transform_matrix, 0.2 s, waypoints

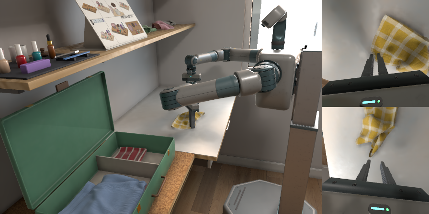R 607 -142 118, 0 0 -100, 99 15 0, 37. L 493 109 13, 0 0 -100, 73 -69 0, 14. Base. Camera -114 1412 738, 50 -78 -38, -85 -52 -7
right matrix: -0.153 0.988 -0.002 0.607 0.988 0.153 -0.001 -0.142 -0.001 -0.003 -1.000 0.118; gripper: 0.037
left matrix: 0.685 0.728 -0.004 0.493 0.728 -0.685 -0.001 0.109 -0.003 -0.003 -1.000 0.013; gripper: 0.014
base: 0.000 0.000 0.000

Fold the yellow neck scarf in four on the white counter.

right matrix: -0.153 0.988 -0.003 0.607 0.988 0.153 -0.002 -0.141 -0.001 -0.003 -1.000 0.117
left matrix: 0.688 0.726 -0.003 0.497 0.726 -0.688 0.000 0.106 -0.002 -0.002 -1.000 0.010; gripper: 0.007
base: 0.000 -0.001 -0.001
